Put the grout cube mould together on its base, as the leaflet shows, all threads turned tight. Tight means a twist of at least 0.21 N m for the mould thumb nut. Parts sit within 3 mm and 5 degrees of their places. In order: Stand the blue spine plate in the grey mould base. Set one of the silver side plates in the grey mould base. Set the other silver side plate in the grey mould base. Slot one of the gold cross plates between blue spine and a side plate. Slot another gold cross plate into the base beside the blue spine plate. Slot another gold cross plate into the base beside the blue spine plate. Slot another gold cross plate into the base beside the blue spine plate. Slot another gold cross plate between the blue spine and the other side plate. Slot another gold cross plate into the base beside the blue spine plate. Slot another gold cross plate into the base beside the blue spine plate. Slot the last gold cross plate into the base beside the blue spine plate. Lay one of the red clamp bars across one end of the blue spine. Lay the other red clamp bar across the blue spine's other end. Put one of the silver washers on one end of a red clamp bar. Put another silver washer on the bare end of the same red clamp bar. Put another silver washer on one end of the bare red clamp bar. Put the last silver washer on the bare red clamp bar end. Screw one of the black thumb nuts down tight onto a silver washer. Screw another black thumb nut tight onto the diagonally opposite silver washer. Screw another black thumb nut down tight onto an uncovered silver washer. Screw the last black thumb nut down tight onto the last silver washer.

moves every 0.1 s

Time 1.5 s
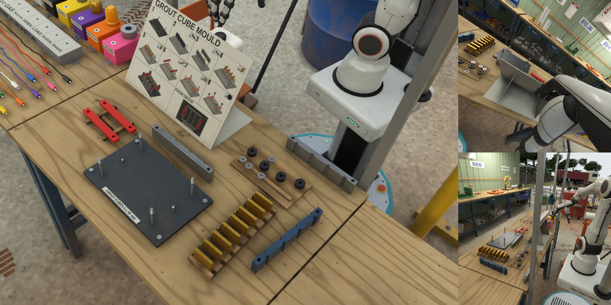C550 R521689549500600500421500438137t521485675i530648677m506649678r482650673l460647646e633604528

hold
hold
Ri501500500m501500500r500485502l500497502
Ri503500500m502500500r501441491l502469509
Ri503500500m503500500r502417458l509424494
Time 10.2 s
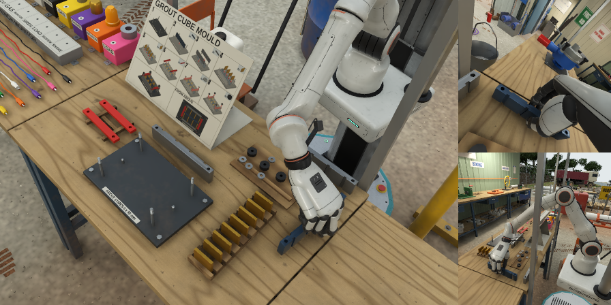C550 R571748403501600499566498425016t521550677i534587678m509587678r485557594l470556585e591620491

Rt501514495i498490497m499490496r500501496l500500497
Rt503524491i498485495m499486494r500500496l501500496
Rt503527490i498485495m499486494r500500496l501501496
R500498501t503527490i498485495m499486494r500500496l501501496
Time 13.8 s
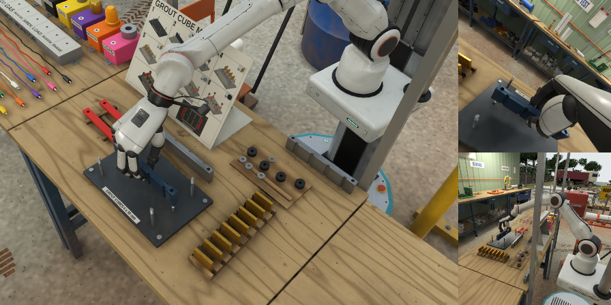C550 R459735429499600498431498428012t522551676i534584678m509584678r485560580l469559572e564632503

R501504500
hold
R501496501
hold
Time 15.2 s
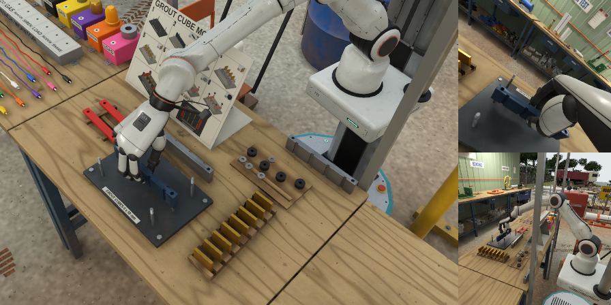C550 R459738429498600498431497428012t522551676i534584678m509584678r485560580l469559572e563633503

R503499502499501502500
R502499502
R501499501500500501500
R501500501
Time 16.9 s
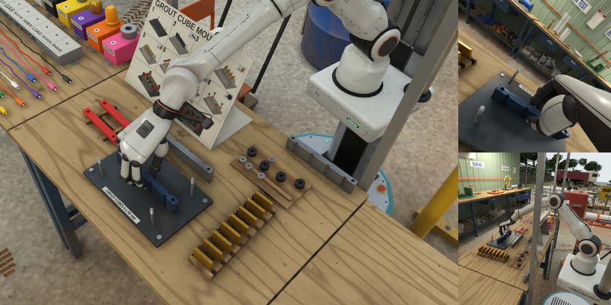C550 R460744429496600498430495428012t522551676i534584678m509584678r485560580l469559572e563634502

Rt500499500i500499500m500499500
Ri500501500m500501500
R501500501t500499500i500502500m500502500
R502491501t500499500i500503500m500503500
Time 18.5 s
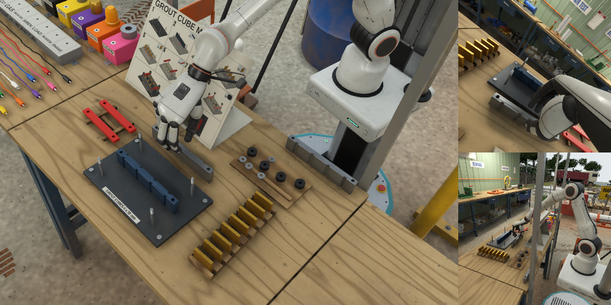C550 R481738457498600498432497426028t521542677i534591678m509591677r486557594l469556584e580615518

hold
R501500501
R501505501
R502512501
R502516501
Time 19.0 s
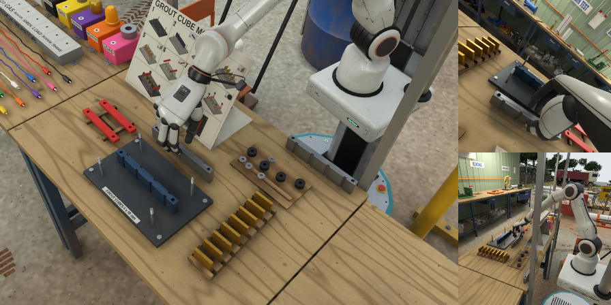C550 R482741457499600498433498426028t521542677i534591678m509591677r486557594l470555584e579616517

R501516501
R501515501
R501512501500500500500
R500506501
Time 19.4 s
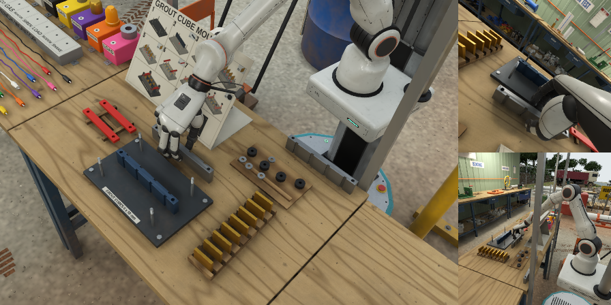C550 R482748458499600498433498426028t521542677i534591678m509591677r486557594l470555584e575618516

hold
hold
hold
Rt500505500i500494500m500496501
hold
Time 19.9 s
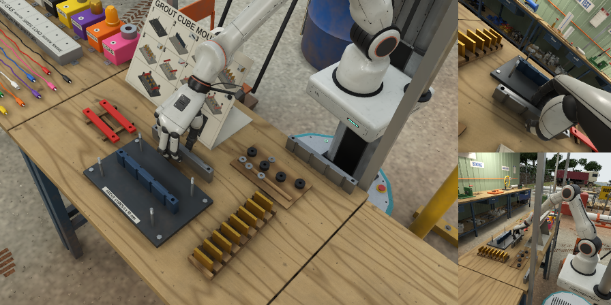C550 R482748458499600498433498426026t521543677i534590678m509590678r486557594l470555584e575619516

Rt500505500i500494500m500495500
Rt500504500i500498500m500494500
Rt500504500m500498499
Rt500504500m500500499
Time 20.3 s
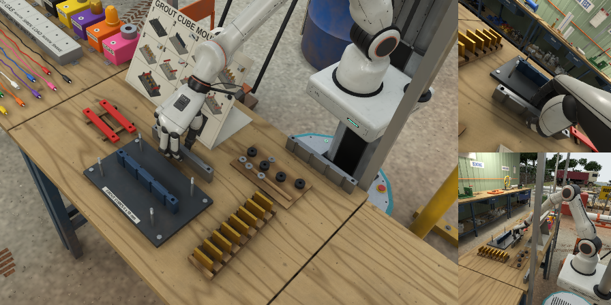C550 R481748457499600498433498426016t521549677i534586679m509586679r486557594l470555584e575619516

Rt500504499i499495499m500496499
Rt501514495i498490496m499490496r500500497l500501497
Rt502524491i497484495m499485494r500500496l501500496
Rt503528489i497483494m499484493r500500496l501501496
Rr500500496l501501496
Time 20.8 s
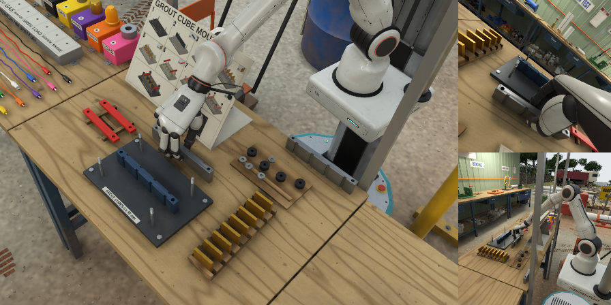C550 R482748457499600498433498426012t521551676i534584678m509585678r486557590l470556581e575619516

Rr500500496
R501497501r500501496l500501497
R501494501r500501496l500501497
R501489501
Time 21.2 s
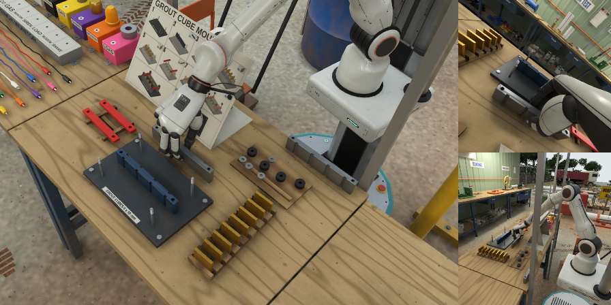C550 R482748458499600498433498426012t521551676i534584678m509584678r486558585l470557576e575619516

R501484500500500500500r500501496l500501497
R500478500
R500473500
R500464500r499502498l500501498
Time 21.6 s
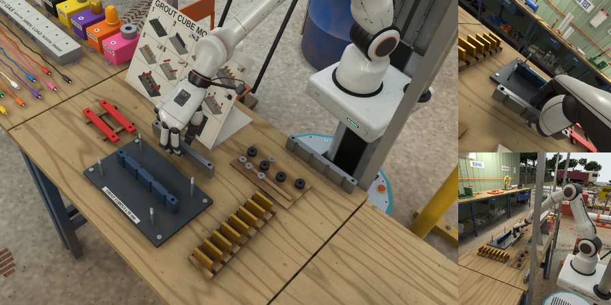C550 R482742458499600498433498426012t521551676i534584678m509584678r486558581l469558574e578616517

R500461500
R500458500
R499458499
R491459491
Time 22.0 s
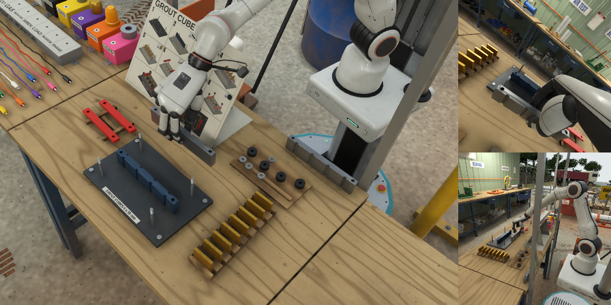C550 R482727457499600498433498426012t521551676i534584678m509584678r485560580l469559572e585612519

R480467478
R470479465
R465489459500501500500
R463493457
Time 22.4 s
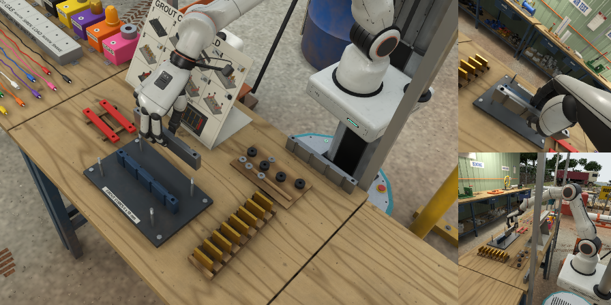C550 R470719443500600499432500426012t521551676i534584678m509584678r485560580l469559572e577618513

R462493457499501502500
R462493457
R464493459
R470493465
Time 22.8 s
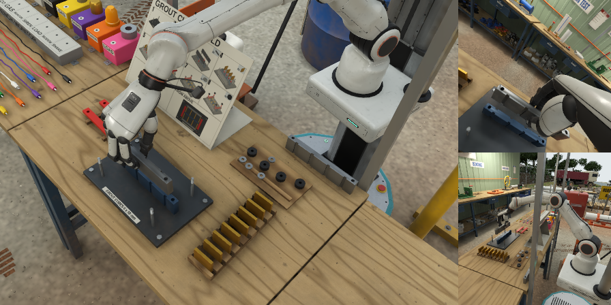C550 R454719424501600500432500427012t521551676i534584678m509584678r485560580l469559572e562635501

R478495475498501503500
R487498485
R494499494
R498498499
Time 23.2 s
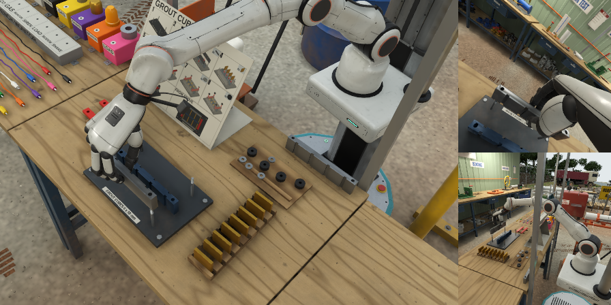C550 R448721416499600499431499428012t521551676i534584678m509584678r485560580l469559572e557645496

R500496501
R501494501
hold
hold
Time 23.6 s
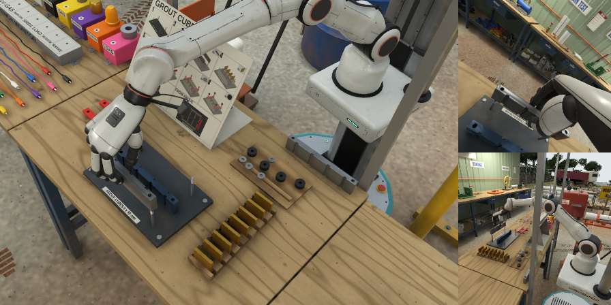C550 R448722416498600498431498428012t521551676i534584678m509584678r485560580l469559572e557644497

R501495501
R501497501499500501500
R502499502
R502500502499500501500
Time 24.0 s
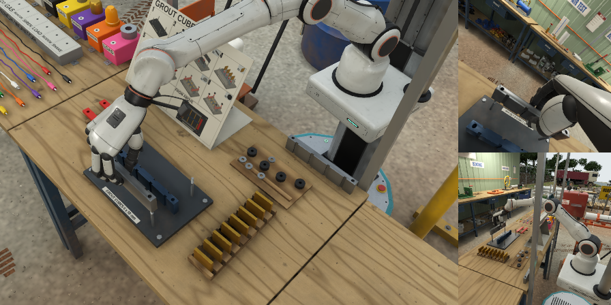C550 R448723416498600498431497428012t521551676i534584678m509584678r485560580l469559572e557643497

R501499501
R501499501
R501499501
R501500501
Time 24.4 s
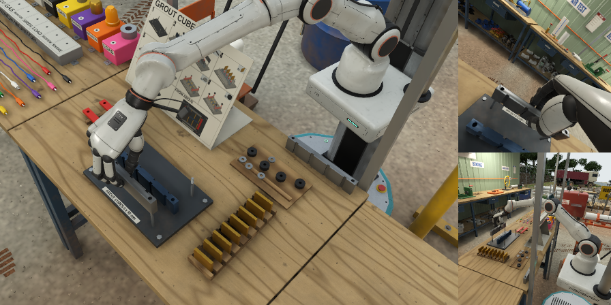C550 R448726416497600497431496428012t521551676i534584678m509584678r485560580l469559572e557644497

R501499501
R501499501
R501499501
R501500501
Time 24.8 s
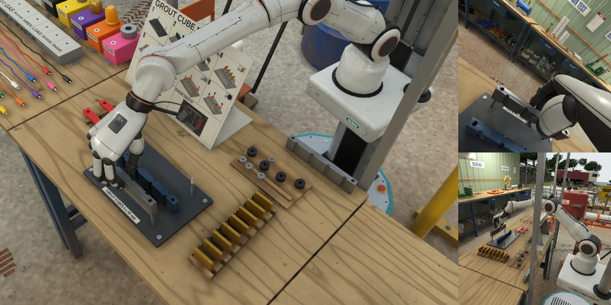C550 R447728416497600497431496428012t521551676i534584678m509584678r485560580l469559572e557644497

R502500501
R502500501
hold
hold
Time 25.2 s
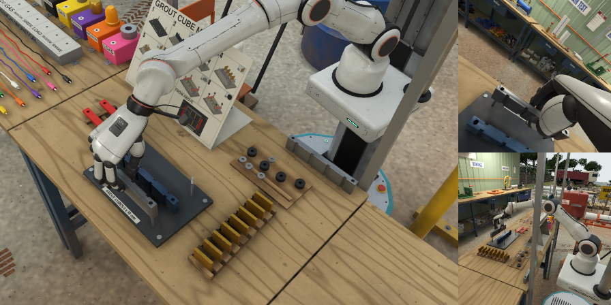C550 R448731416497600497431496428012t521551676i534584678m509584678r485560580l469559572e556645497

hold
R501501501
R500509501
R501517500
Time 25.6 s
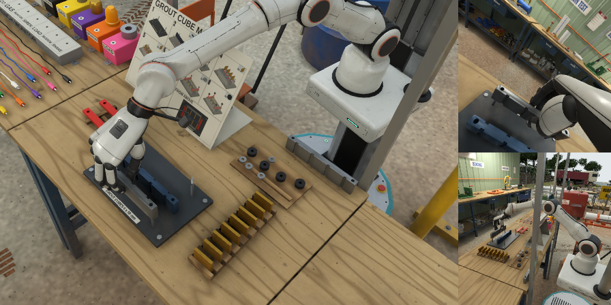C550 R448734417497600497431496428012t521551676i534584678m509584678r485560580l469559572e556646496

R500517500
R501515500
R500511500
R499506499
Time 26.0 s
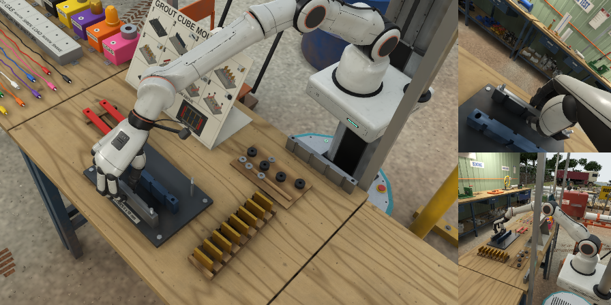C550 R447743416497600497431496428012t521550676i534583678m509583678r485560580l469559572e554649495

R499502499
R499499499i498487495m499488494r500501499
hold
hold
R500502499t501516495i498494498m500494497
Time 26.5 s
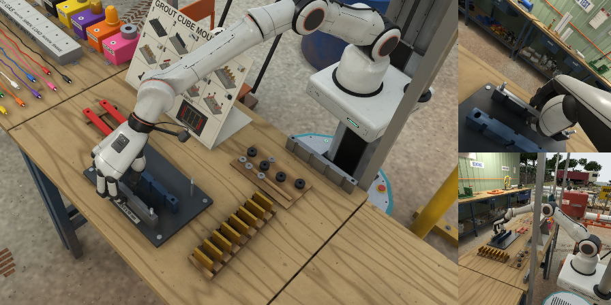C550 R447744416497600497431496428012t521548677i534582678m508582678r486561579l469559572e554650495

Rt500501500i499500500m501500500r500499500
Rt500499500i500501500m500501500
R501501500i501503500m500503500
R502493501t500501499
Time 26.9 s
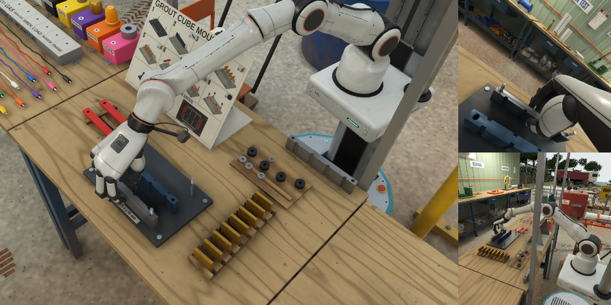C550 R447744415496600497431495428018t521543678i534583678m509583677r486560580l469559572e554651495

R502483502t500501499i500504500m500504500
R502470502t500498499i500506500m500507500r500498503l501498505
R502463502i500506500r500498509l500498504
R503468502r500499507l501497508
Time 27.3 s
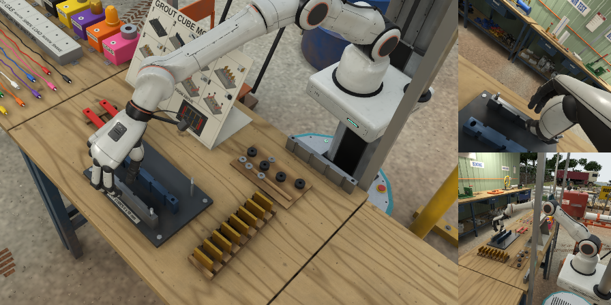C550 R446732415496600496431495428027t521542677i534589677m509590677r486558584l469558575e556646496

R503478501r500499504l501499504
R502490501t500501500r500500503
Rr500500503l500500502
Rr500500503
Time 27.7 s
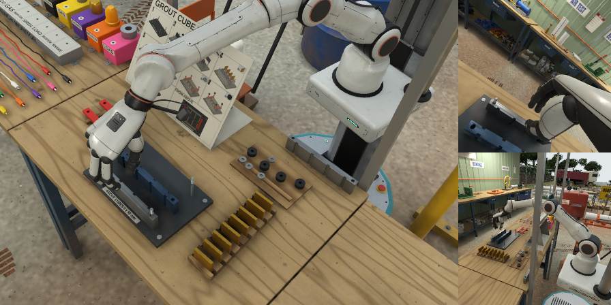C550 R447726416497600497431496428028t521542676i534591678m509591677r486557589l469556580e556645496

Rr500500503l500500502
Rr500500503l501500502 B500499500
Rr500500503l501500502 B498492503
Rl501500502 B496480509
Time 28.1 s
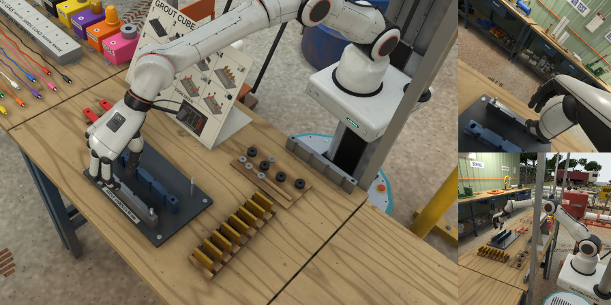C550 R447726416497600497431496427028t521542677i534591678m509591677r486557593l470556583e556645497

Rl500499502 B493466516
B491455520
B489447524
B488443526
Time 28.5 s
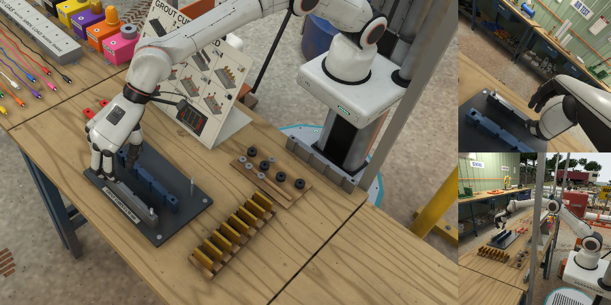C550 R446726422497600497436496424028t521542676i534591678m509591677r486557594l469555585e550645510

B489444525
B490447524
B491456520
B493467515
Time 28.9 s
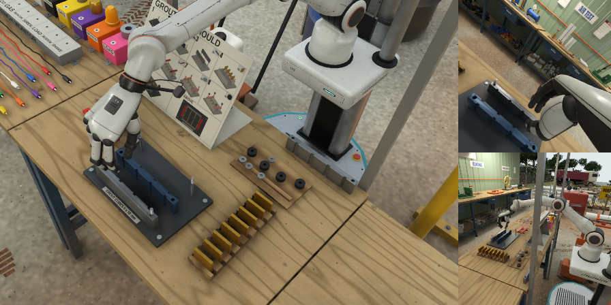C550 R444726430498600496441496419028t521542676i534591678m509591677r486557594l469555585e542645525

B496480509
hold
hold
hold
